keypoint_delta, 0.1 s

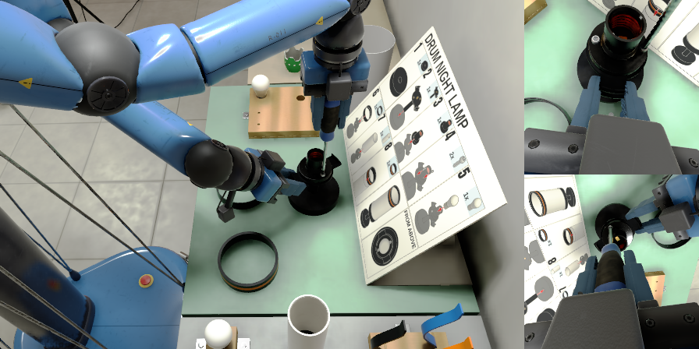R 87 508 518, -1 100 -3, -100 -2 -8, 29. L 28 673 513, 61 71 36, 50 1 -87, 28. Base. Camera 1554, -4 78 62, 100 5 0

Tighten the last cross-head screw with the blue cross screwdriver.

R500504499490500483513501517 L500500500487500524514500476 B500500500
